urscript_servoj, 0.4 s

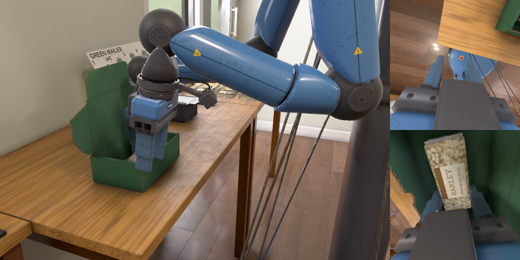R joints -31 12 79 0 -91 -56, 450 8 46, 0 0 -100, 100 -5 0, 57. L joints 17 -22 135 2 -105 -16, 309 275 167, 15 0 -99, 0 -100 0, 45. Torso joints 783. Base. Camera 60 785 439, 28 -89 -36, -95 -30 0
servoj([-0.5414, 0.2160, 1.3731, 0.0036, -1.5863, -0.9763]) # right
rq_move(101) # right
servoj([0.2917, -0.3848, 2.3632, 0.0410, -1.8370, -0.2740]) # left
rq_move(132) # left
set_torso([0.783])
set_base([0.000, 0.000, 0.0000])

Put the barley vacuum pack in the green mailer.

servoj([-0.5425, 0.2170, 1.3599, 0.0000, -1.5770, -0.9671]) # right
rq_move(60) # right
servoj([0.2910, -0.3834, 2.3622, 0.0406, -1.8377, -0.2736]) # left
set_base([0.000, 0.000, 0.0002])
